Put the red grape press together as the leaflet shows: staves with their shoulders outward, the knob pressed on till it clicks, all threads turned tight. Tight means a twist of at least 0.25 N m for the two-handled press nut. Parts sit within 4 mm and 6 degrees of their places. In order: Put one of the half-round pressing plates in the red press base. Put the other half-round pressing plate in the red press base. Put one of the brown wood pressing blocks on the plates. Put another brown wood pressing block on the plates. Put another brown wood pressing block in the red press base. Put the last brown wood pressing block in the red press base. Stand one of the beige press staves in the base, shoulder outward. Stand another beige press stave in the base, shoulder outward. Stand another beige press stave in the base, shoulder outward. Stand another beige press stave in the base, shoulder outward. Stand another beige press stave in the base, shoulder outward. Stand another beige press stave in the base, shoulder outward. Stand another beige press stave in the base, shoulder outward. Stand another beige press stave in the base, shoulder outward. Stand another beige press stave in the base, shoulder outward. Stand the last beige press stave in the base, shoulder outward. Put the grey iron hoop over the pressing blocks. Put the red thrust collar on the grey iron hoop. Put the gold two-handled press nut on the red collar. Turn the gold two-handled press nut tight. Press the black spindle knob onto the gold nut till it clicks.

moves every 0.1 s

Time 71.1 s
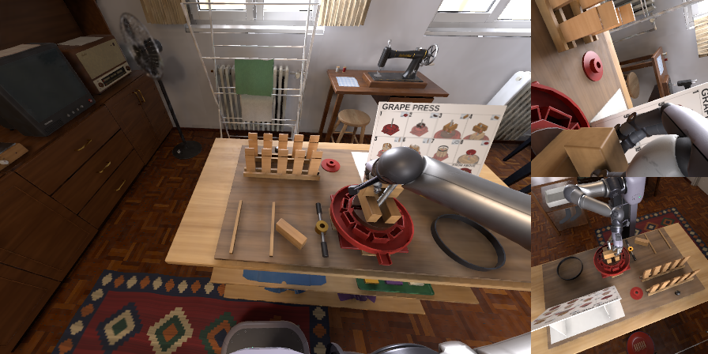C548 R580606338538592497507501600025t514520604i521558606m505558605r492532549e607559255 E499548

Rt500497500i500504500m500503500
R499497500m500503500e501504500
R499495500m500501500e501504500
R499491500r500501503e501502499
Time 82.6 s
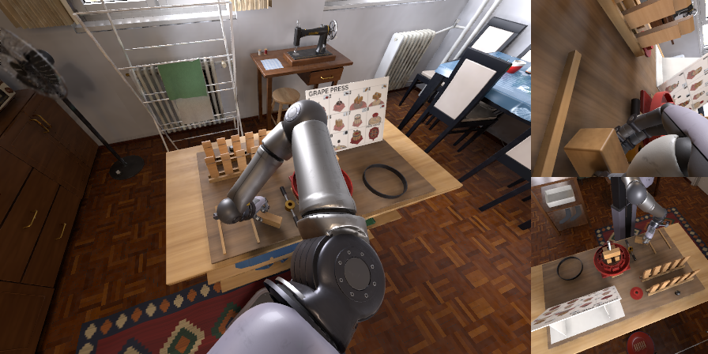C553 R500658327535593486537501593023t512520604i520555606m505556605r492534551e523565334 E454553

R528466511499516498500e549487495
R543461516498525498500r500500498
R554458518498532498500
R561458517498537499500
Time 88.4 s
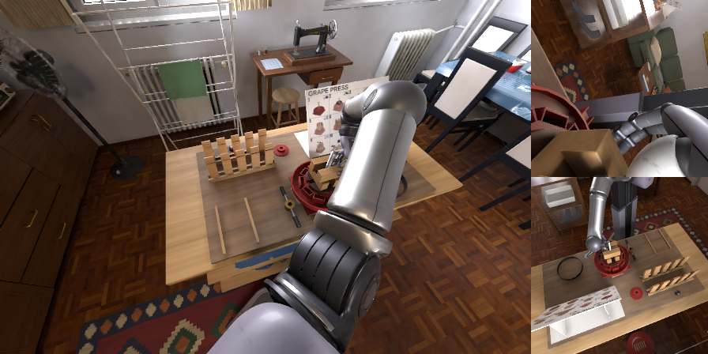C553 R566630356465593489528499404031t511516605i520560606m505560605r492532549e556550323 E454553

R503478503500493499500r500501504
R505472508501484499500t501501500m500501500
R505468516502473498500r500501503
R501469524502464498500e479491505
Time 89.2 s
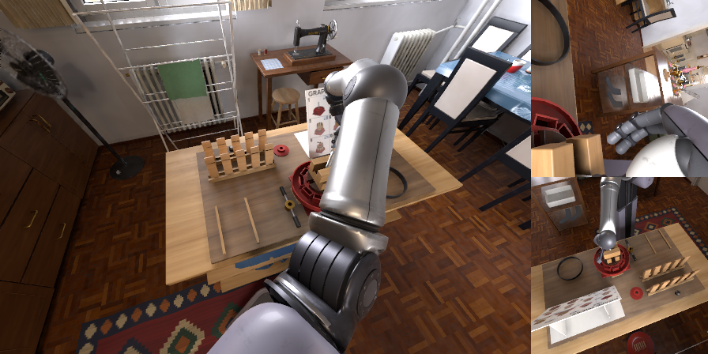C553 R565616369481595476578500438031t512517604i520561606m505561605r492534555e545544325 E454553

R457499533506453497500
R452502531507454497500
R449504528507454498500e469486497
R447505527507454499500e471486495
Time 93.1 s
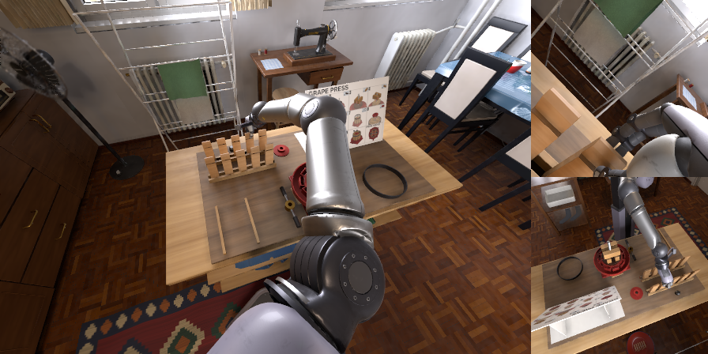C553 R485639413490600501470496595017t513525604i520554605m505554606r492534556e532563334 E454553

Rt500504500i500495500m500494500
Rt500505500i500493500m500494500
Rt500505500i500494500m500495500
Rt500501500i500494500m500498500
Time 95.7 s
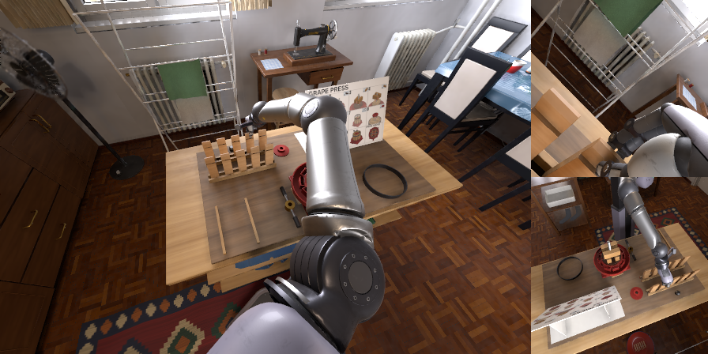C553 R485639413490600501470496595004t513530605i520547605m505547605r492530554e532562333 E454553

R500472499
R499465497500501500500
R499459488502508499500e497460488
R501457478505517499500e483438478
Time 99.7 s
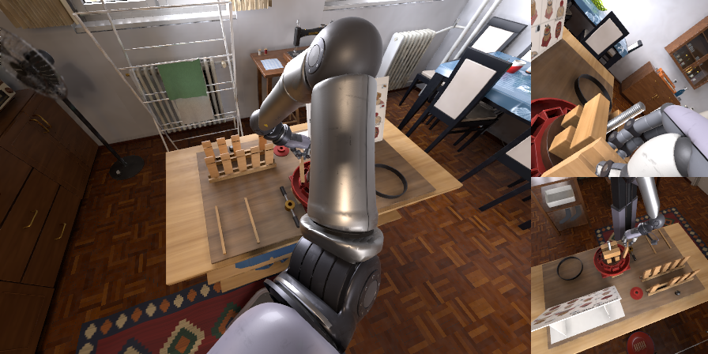C553 R534621363523597500597477501004t513530604i520547605m505547605r492530554e527529317 E454553

R504505497
R503504497
R501504498
R499503500
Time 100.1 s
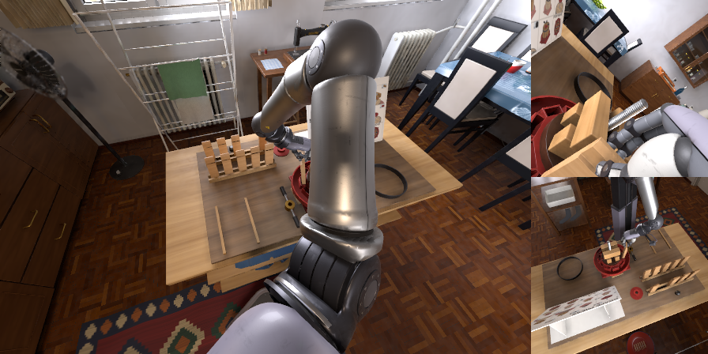C553 R535622362523597499597477500004t513530604i520547605m505547605r492530554e527530318 E454553

R497502501
R496500502
R496500502
R500500501501500502500
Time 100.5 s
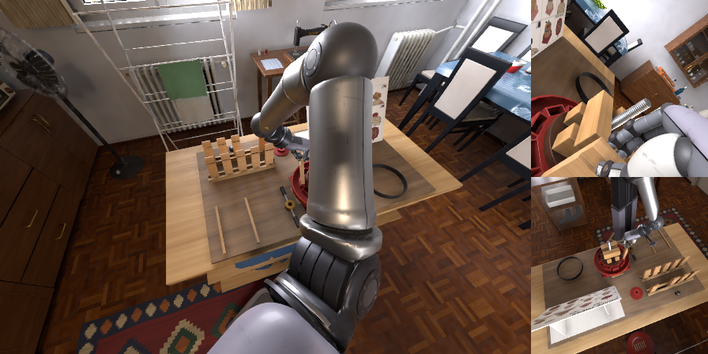C553 R534623363523597499597477500004t513530604i520547605m505547605r492530554e526531318 E454553

R503500499502500504500
R506500497502500505500
R507500495503500506500
R507500495503499506500
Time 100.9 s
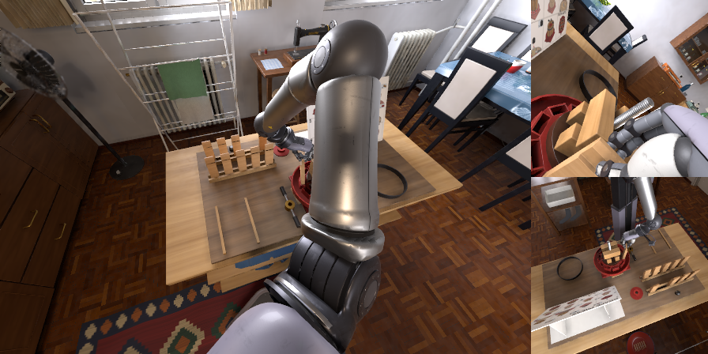C553 R535623363518598501598482500004t513530604i520547605m505547605r492530554e529529318 E454553

R507501495503500506500
R507502496502500505500
R507503496502500505500
R506503496502500505500
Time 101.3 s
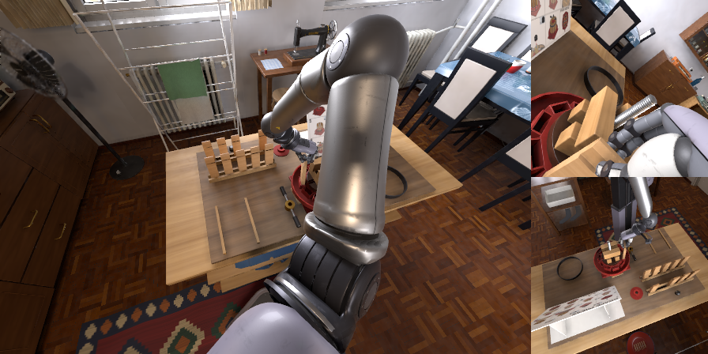C553 R538624362512599504599488499004t513530604i520547605m505547605r492530554e533528316 E454553

R506503495502500505500
R505503495502500504500
R504505496502500503500
R503506497501500503500
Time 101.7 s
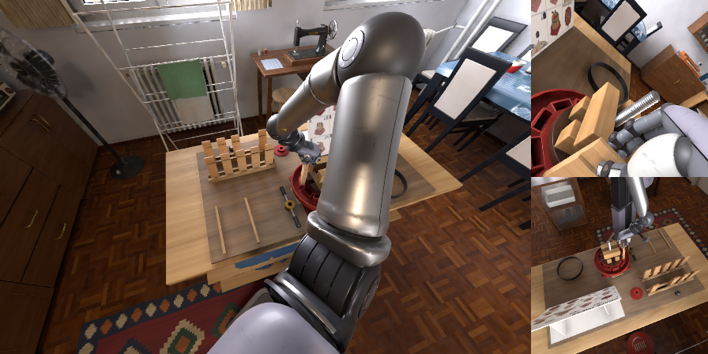C553 R539626361507600506600493499004t513530604i520547605m505547605r492530554e536527315 E454553

R503506498501500502500
R503506498501500502500
R502505497501500502500
hold
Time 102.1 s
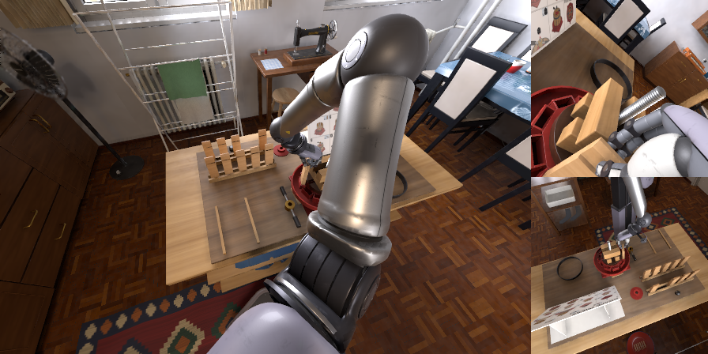C553 R540628360505600507600495499004t513530604i520547605m505547605r492530554e538528315 E454553

R500501498
hold
hold
R500498500t501508498i499496499m500497499r500499501
Rt500501500i500499500m500499500r500499500
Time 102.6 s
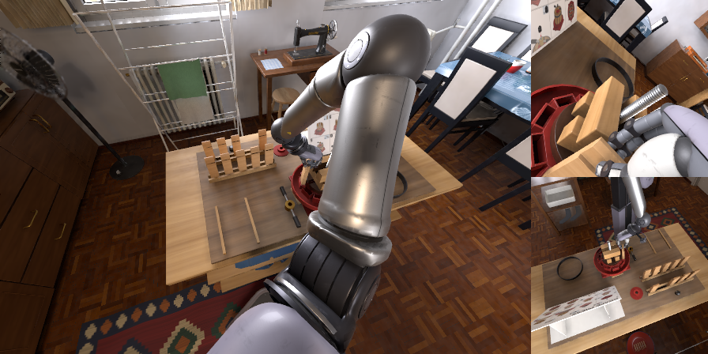C553 R541628360504600508600496499005t513529605i520547606m505547606r492529554e538528315 E454553

R500497500t500499500i500501500m500501500r500500499
R500496499t500498500i500503500m500503500r500501499
R500492499t500497499i500504499m500504499e496494496
R499488499499499500500t500495500i500506500m500506500r500501501e494492493
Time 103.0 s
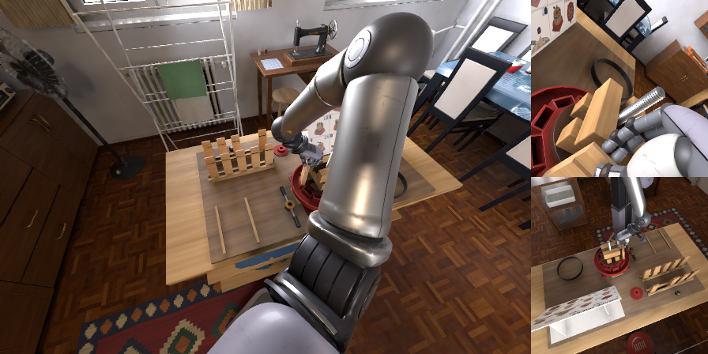C553 R541627360504600507600496499011t513527604i520550605m505550605r492530553e538527314 E454553

R499486502494496502500t500497500m500505500r500502502e496492493
R499488505488493504500i500503500m500503500r500503502e504498496
R499489511480487507500e507503502
R498490515473482508500r500502501e512511508
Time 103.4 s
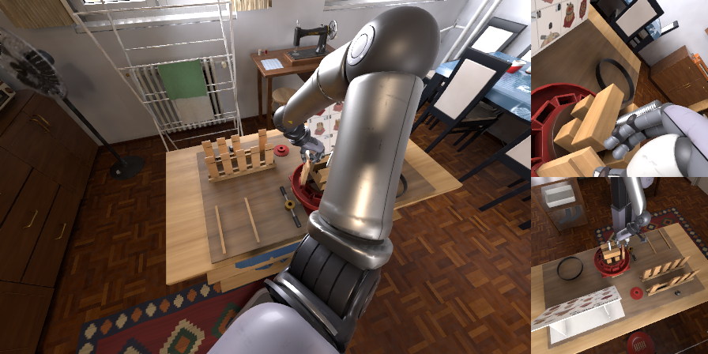C553 R540623362499600493600501508017t513524605i520554605m505554605r492533555e538526313 E454553

R497491519468477507500e512519515
R495493520467473505500e509525520
R493494523470468501500e499525522
R492496524477465496500
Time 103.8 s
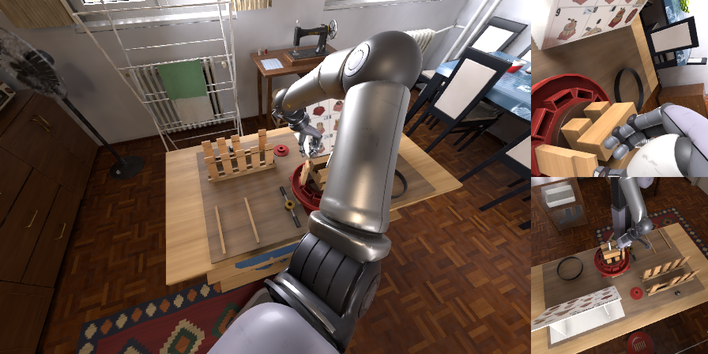C553 R539621368502591460593513535017t513524605i520554605m505554605r492533556e540533318 E454553

R490496526493465492500
R489496525510467491500
R490495523526472494500
R492496520535477498500
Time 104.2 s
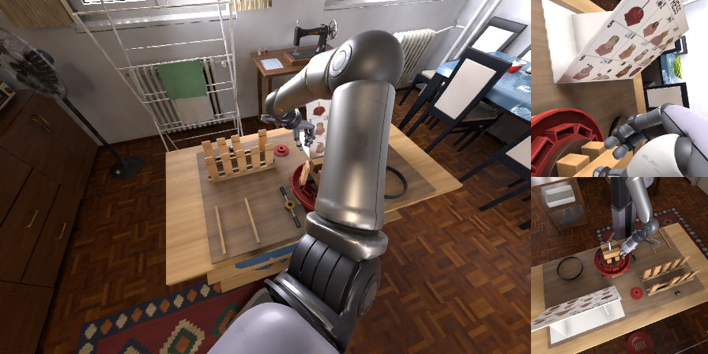C553 R537620376523594473576500565017t513524605i520554605m505554605r492533556e536533319 E454553

R493497518540482504500
R493498519539485508500
R491499526532490513500
R491500534522495516500
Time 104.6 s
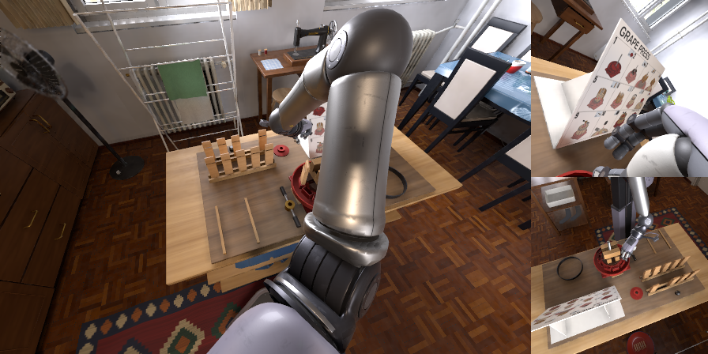C553 R535620386516597516566477572017t513524605i520554605m505554605r492533556e533527315 E454553

R492501536506502514500
R495502531493506510500
R495503522487507506500
R496503512487505504500
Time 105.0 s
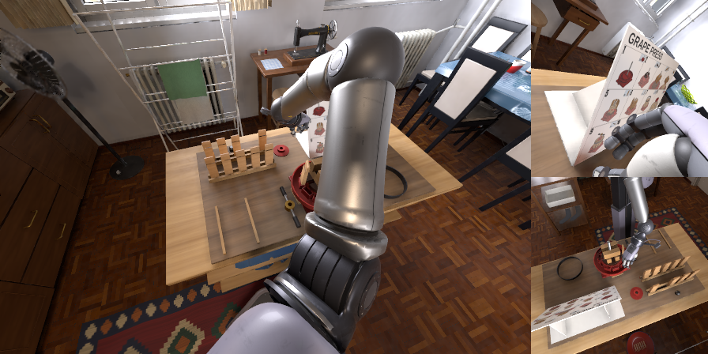C553 R532621395506599511572488569017t513524605i520554605m505554605r492533556e535532319 E454553

hold
R499500501
hold
R500499500500501500500
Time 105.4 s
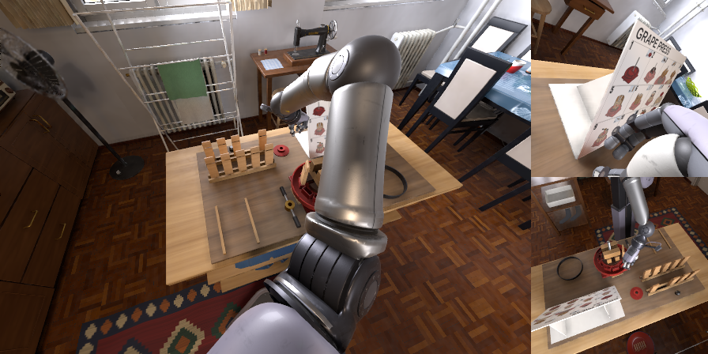C553 R532621396504600506573493568017t513524605i520554605m505554605r492533556e536534320 E454553

hold
hold
R500499499500500500500
B499499504
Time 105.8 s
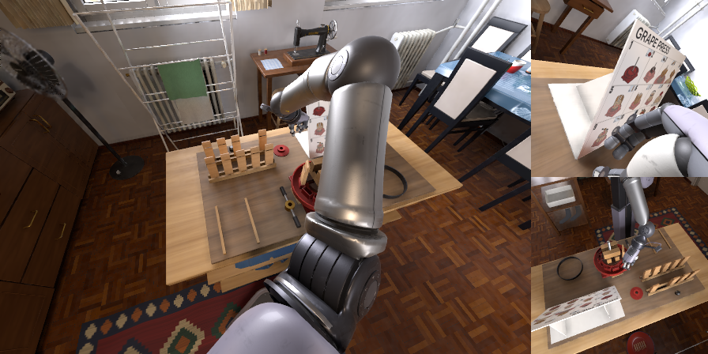C553 R532622396505600505573493568017t513524605i520554605m505554605r492533556e536534321 E454553

B498497516
B496494532
R499499499 B493491547
B491489559
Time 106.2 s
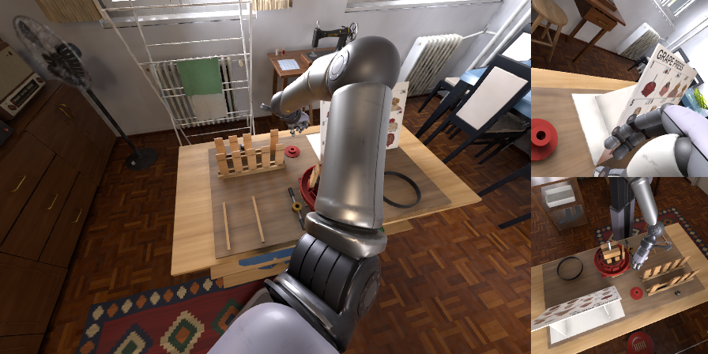C553 R532622396505600505573493568017t513524605i520554605m505554605r492533556e538534320 E454553

B490487567
B490487571
B491487568
B492489561
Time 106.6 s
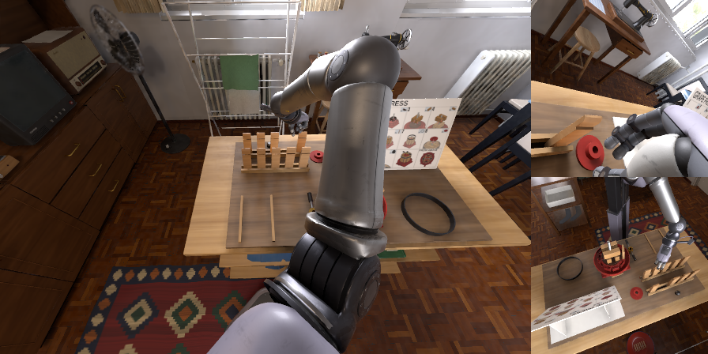C553 R532621396504600505573493568017t513524605i520554605m505554605r492533556e536534321 E454553

B493491550
B495494535
B498496518
hold
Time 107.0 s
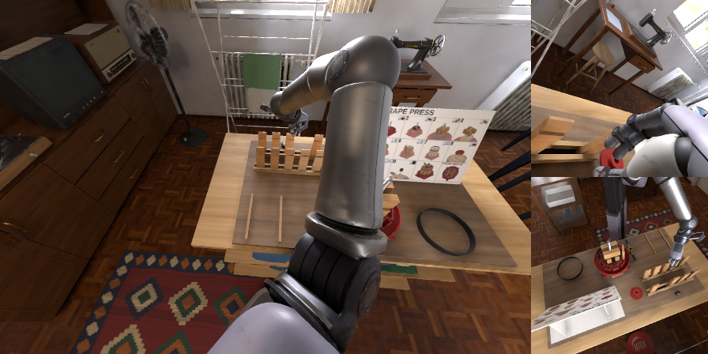C553 R532621396505600505573493568017t513524605i520554605m505554605r492533556e536534321 E454553

hold
hold
hold
hold
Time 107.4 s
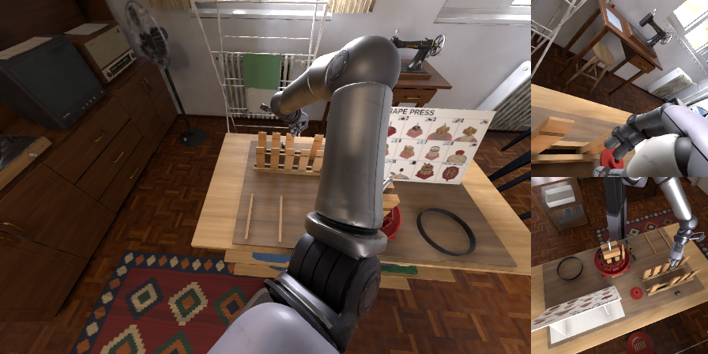C553 R532621396505600505573493568017t513524605i520554605m505554605r492533556e536534321 E454553

R497498505503496498500
R491497513507487496500e483498501
R482497521510477493500e470496500
R474499521510471492500e463496500
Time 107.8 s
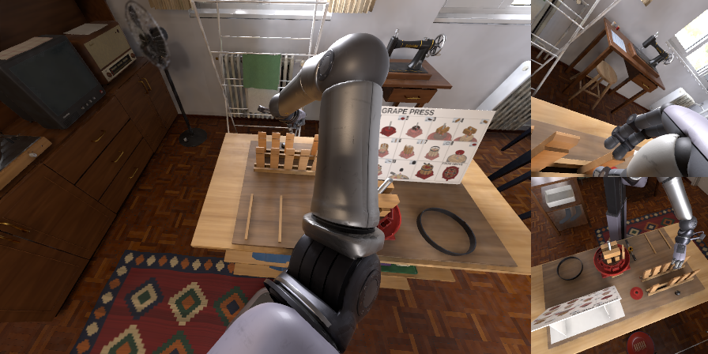C553 R529621401508599514562484577017t513524605i520554605m505554605r492533556e532534321 E454553

R472501515507472493500e465498500
R479502507503480496500e476499499
R488502502501489498500
hold
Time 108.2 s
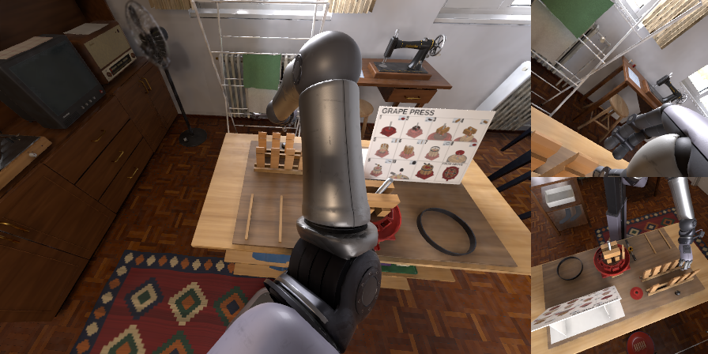C553 R523621404509598519543478588017t513524605i520554605m505554605r492533556e523533320 E454553

hold
hold
R497501502496496501500
R493503506492492503500
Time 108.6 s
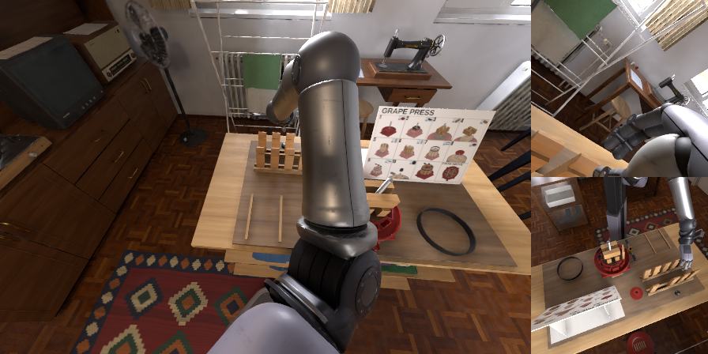C553 R523622404508598518541480589017t513524605i520554605m505554605r492533556e523533321 E454553

R487509513485485505500
R482515518480479506500
R481519520479477506500
R483519518480478506500
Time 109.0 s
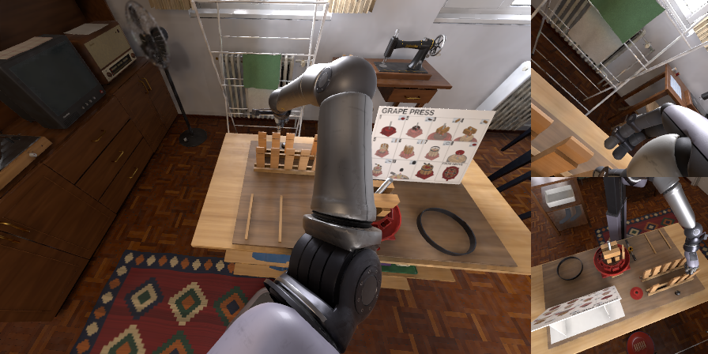C553 R516627409501600498522502597017t513524605i520554605m505554605r492533556e534542326 E454553

R488516513484482504500
R492513508488487503500
R496508503493492502500
hold
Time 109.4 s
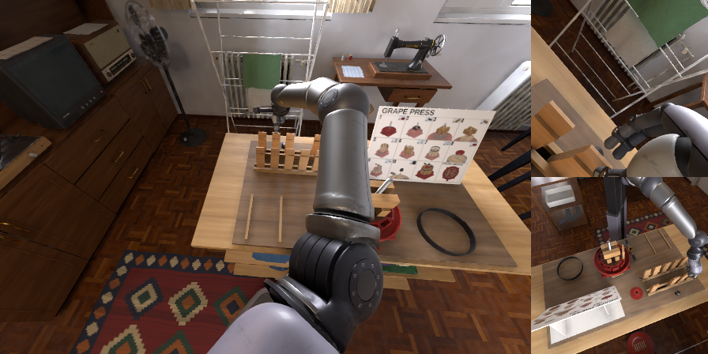C553 R514631412499599485508515598017t513524605i520554605m505554605r492533556e539555331 E454553

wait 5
R499499499
hold
hold
hold
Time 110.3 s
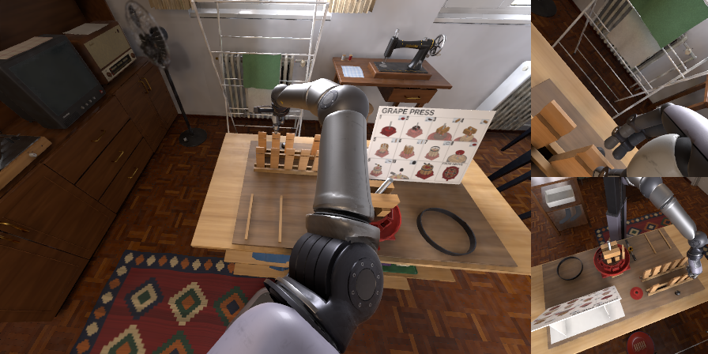C553 R513632412498599484507516598017t513524605i520554605m505554605r492533556e539556331 E454553

R501508500501500499500
R502516501
R502521501
R501519500
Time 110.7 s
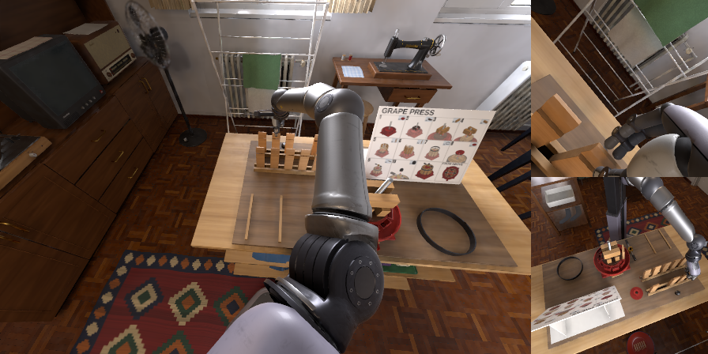C553 R514636413499599485507515599017t513524605i520554605m505554605r492533556e538558332 E454553

R500513499
hold
hold
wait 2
R500500500t500506500i500495500m500495500
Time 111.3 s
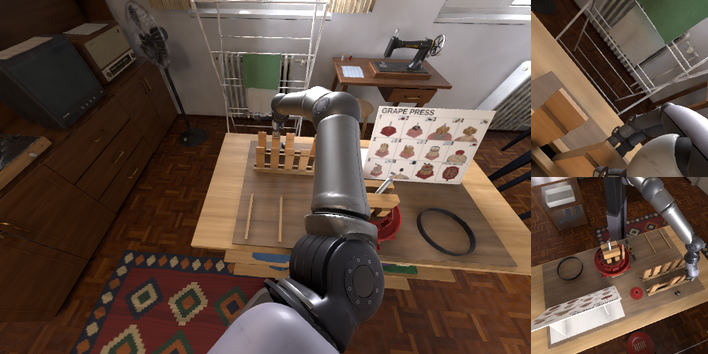C553 R514639413499599485508515599017t513524605i520554605m505554605r492533556e537560332 E454553

hold
Rt500506500i500495500m500495500
Rt500505500i500495500m500495500
Rt500501500i500495500m500494500
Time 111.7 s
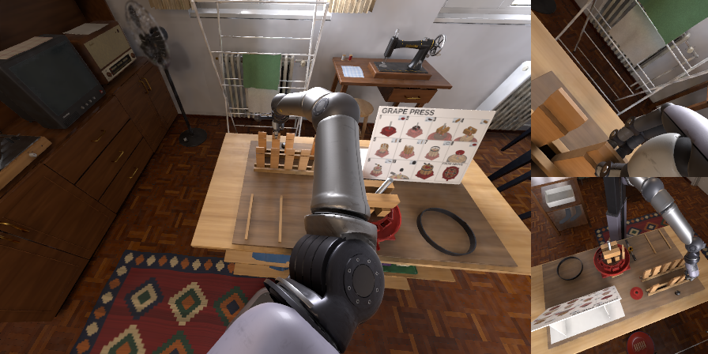C553 R514639413499599485508515599007t513529605i520549606m505549606r492533556e537560332 E454553

Rt500504499i500499500m500498499
Rt501510497i499498499m500498498r500501498
Rt501516494i499497498m500497497r500500497
Ri499495497m500495497
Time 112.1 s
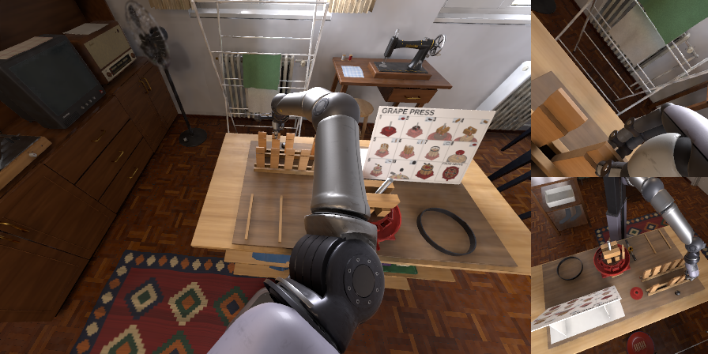C553 R514639413499599485508515599005t513531605i520549606m505549605r492534554e537560332 E454553

Rt501514495i499492497m499493497r500500498
Rm499492497r500498499
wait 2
Rr500498500
Ri498493498
hold
